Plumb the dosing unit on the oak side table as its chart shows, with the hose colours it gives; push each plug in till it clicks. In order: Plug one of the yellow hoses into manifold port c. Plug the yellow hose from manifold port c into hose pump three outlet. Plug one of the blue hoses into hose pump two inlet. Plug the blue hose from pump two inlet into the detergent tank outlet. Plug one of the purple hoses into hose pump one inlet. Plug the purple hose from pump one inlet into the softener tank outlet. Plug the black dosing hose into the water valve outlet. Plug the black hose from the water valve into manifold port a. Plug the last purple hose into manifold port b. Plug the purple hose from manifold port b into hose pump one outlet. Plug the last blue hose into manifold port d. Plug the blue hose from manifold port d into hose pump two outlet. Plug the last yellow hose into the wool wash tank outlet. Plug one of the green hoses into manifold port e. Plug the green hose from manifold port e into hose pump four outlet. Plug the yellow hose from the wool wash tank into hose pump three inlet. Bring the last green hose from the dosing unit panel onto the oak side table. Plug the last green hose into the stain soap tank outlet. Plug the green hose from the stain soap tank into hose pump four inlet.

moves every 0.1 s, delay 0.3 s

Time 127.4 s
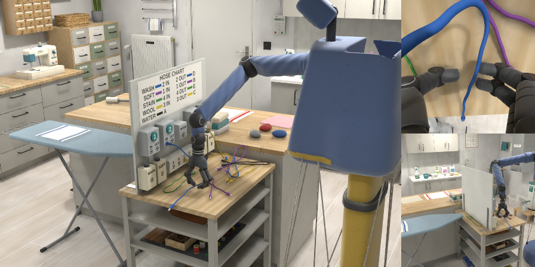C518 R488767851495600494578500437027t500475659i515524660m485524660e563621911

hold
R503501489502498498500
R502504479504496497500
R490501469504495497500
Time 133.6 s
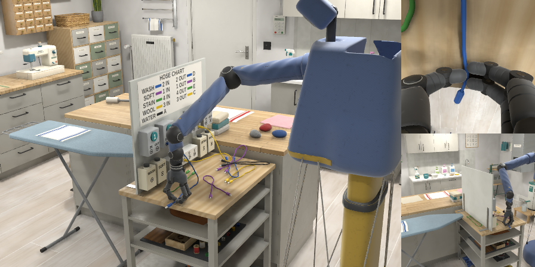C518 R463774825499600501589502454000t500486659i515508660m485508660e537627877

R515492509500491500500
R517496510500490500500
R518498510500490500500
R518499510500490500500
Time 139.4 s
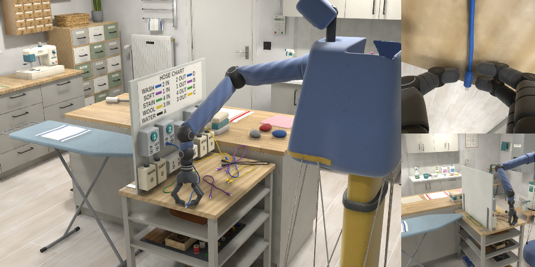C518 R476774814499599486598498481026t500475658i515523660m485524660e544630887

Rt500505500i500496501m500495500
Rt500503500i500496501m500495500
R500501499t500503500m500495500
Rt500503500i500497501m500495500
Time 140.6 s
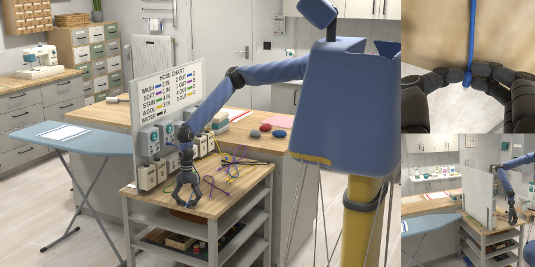C518 R476775814499599486598498481010t500481658i515513659m485515660e544630886

Ri500497502
Ri500497501
Ri500496501
Ri500496501
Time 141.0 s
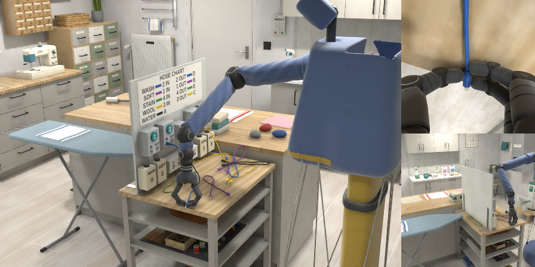C518 R476775814499599486598498481009t500481658i515510659m485516660e544630886

hold
Ri500496501
Rt500506498i500498499m500496498
Rt500511495i500494497m500492496
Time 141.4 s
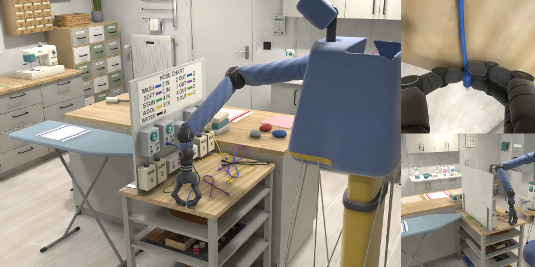C518 R476775814499599486598498481009t500480659i515507659m485516660e544630886

Rt500515492i500491495m500489494
hold
Rm500490495
hold
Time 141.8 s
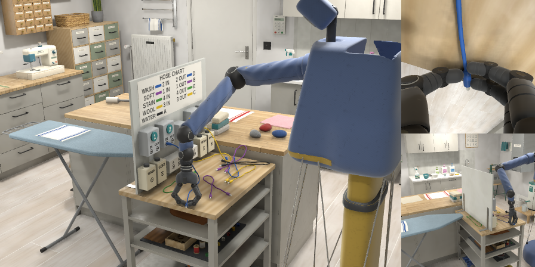C518 R476775814499599486598498481005t500483658i515507659m485514659e544630886

hold
Rt500512494
R500499499
R500492499t500510495i500491496m500491496
R500481499i500491496
R500466500500502500500t500508496i500492497m500492497
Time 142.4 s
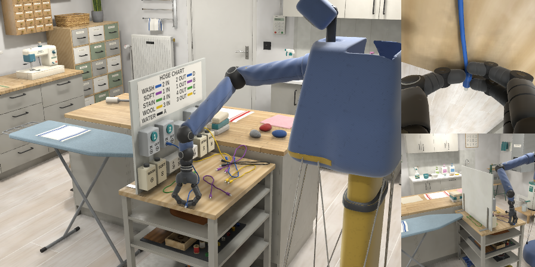C518 R476775814499599486598498481003t500485657i515507659m485514659e544630886

R499457501499505500500t500506497i500494497m500494497e505476513
R496460504499513501500t500507497i500493497m500493497e509481516
R494468506498521502500t500508496i500492496e513491518
R492474506498525502500t500506497i500494497m500495498
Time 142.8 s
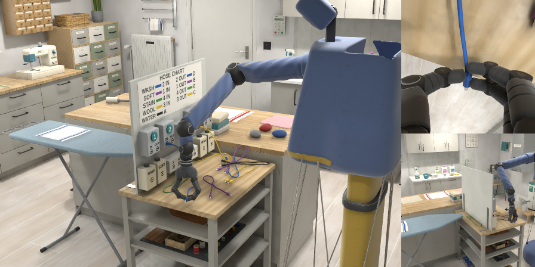C518 R475762814498599485597499477003t500484658i515507660m485513660e545623891

R491476506498525502500t500505498i500495497
R491477506498525502500t500504499i500496498m500496499
R492476506498525502500t500503499m500497499
R492476507498525502500
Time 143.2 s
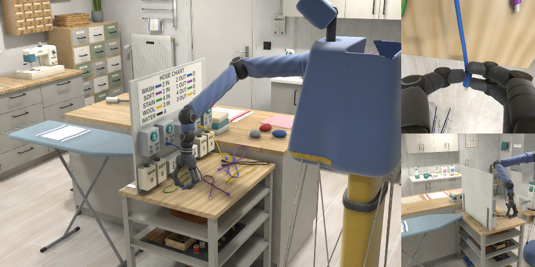C518 R472750817490598485584500446004t500484658i515507661m485514660e551620898

R492476506498525502500
R492476506498525502500e508496509
R492477507498525502500
R491484511499525501500t500505498i500494497m500496498
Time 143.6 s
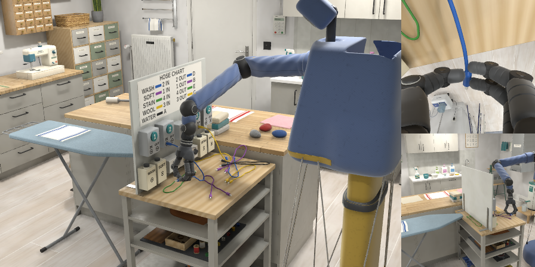C518 R469742820482597486562500422005t500483659i515508662m485513661e555619902

R489492516500525499500
R488500518501524497500t500506497i500493496m500495498
R487503517501524497500
R486508514501525497500t500507496i500492495m500494497e488508486
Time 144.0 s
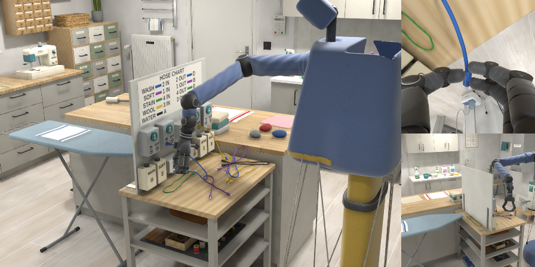C518 R464734826476597493525499403005t500483659i515509662m485513661e557619905

R484512511501525498500e486510483
R483515509501525498500e485515480
R482517508501525498500t500508496i500491495m500493497e485517479
R480520510500523498500e485517478
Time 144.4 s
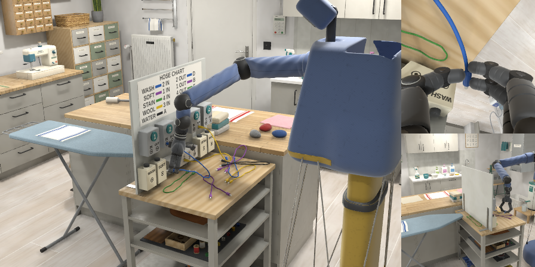C518 R458737833479598501488499401004t500484659i515508662m485513661e553622900

R479523510500519498500t500509495i500491494m500492496
R480523511501512499500
R482523510
R484520508501501501500
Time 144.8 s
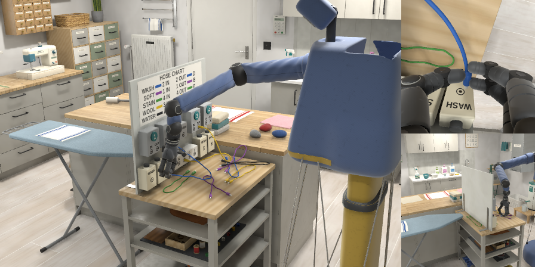C518 R449747838484599507455499410004t500484659i515508662m485513661e547629891

R487516507
R493508503
hold
Rt500509496
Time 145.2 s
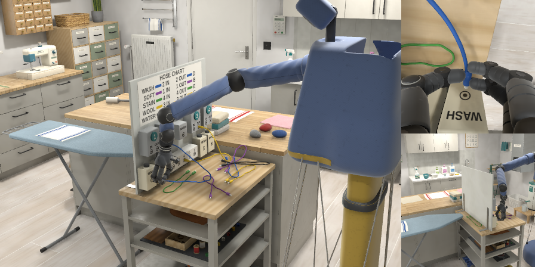C518 R442756843485599508451500413004t500484659i515508661m485513661e544634885

Rt500507497i500493496m500494497
hold
hold
R496499501503501505500
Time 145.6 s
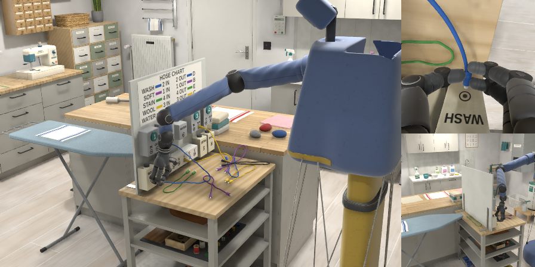C518 R441756843485598508451500413004t500484659i515508661m485513661e544634885

R493498503505501509500
R493498504504501507500t500508496i500492495m500493496
R493499503
R493500503
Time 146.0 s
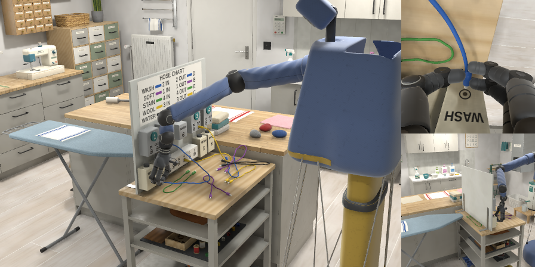C518 R440756844479597512451500413004t500484659i515508662m485513661e545635886

R494499502
R495498501
R496498501
Ri500491495
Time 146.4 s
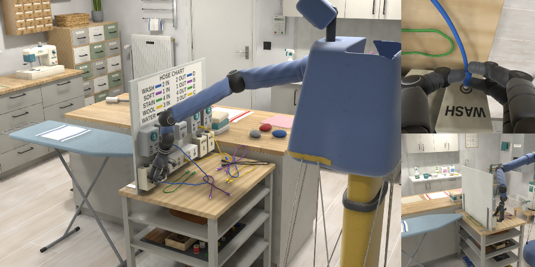C518 R437756846476596514450500413004t500484659i515508662m485513661e544635886

R498499500t500509495i500491494m500492496
Rt500510495i500490494
hold
hold
